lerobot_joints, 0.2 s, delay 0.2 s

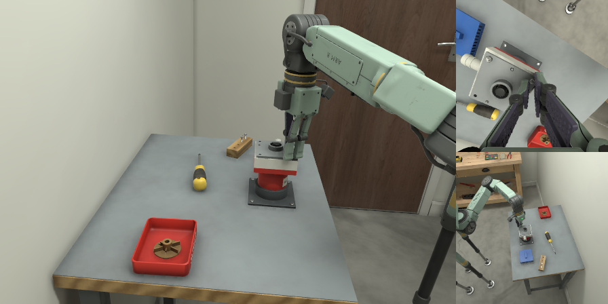R joints -51 105 69 119 67 100 88, 604 -80 138, 0 1 -100, -33 94 0, 7. Torso joints 584. Base. Camera 820 630 473, -10 -90 -43, -100 9 4
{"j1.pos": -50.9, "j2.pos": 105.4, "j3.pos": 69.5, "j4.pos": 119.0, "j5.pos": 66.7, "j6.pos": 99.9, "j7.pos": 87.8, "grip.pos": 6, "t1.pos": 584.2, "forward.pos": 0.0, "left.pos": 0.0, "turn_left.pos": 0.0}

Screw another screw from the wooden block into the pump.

{"j1.pos": -49.7, "j2.pos": 104.4, "j3.pos": 69.2, "j4.pos": 119.1, "j5.pos": 67.2, "j6.pos": 100.5, "j7.pos": 142.3, "grip.pos": 4, "t1.pos": 584.3, "forward.pos": -0.2, "left.pos": 0.1, "turn_left.pos": 0.0}
